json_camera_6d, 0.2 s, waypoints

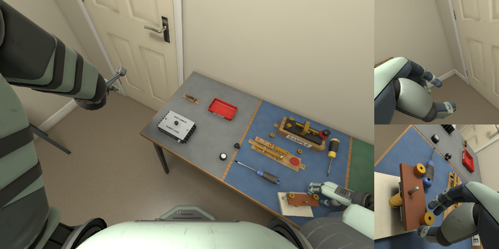R 478 266 611, 1 52 85, -65 -64 40, 28, tips 12 19 104, 20 59 106, 5 60 105, -8 34 55. L -263 -136 575, 19 -1 98, 81 57 -15, 18, tips 13 -18 105, 13 -61 106, 6 -37 62, -9 -34 55. Base. Head 0 58. Camera 746, 0 -53 -85
{"right": {"position": [0.478, 0.266, 0.611], "rotation": [-0.758, 0.559, -0.335, -0.652, -0.644, 0.401], "gripper": 0.028, "thumb": [0.012, 0.019, 0.104], "index": [0.020, 0.059, 0.106], "middle": [0.005, 0.060, 0.105], "ring": [-0.008, 0.034, 0.055]}, "left": {"position": [-0.263, -0.136, 0.575], "rotation": [0.560, -0.820, -0.116, 0.807, 0.572, -0.149], "gripper": 0.018, "thumb": [0.013, -0.018, 0.105], "index": [0.013, -0.061, 0.106], "middle": [0.006, -0.037, 0.062], "ring": [-0.009, -0.034, 0.055]}, "base": [0.000, 0.000, 0.000], "head": [0.001, 1.013]}

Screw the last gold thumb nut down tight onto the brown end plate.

{"right": {"position": [0.478, 0.266, 0.610], "rotation": [0.006, 0.850, -0.527, -1.000, 0.007, 0.000], "gripper": 0.028, "thumb": [0.012, 0.019, 0.104], "index": [0.020, 0.060, 0.106], "middle": [0.005, 0.059, 0.106], "ring": [-0.008, 0.034, 0.055]}, "left": {"position": [-0.263, -0.136, 0.575], "rotation": [0.567, -0.815, -0.115, 0.800, 0.579, -0.156], "gripper": 0.018, "thumb": [0.013, -0.018, 0.105], "index": [0.012, -0.061, 0.105], "middle": [0.006, -0.037, 0.062], "ring": [-0.009, -0.034, 0.055]}, "base": [0.000, 0.000, 0.000], "head": [-0.002, 1.011]}
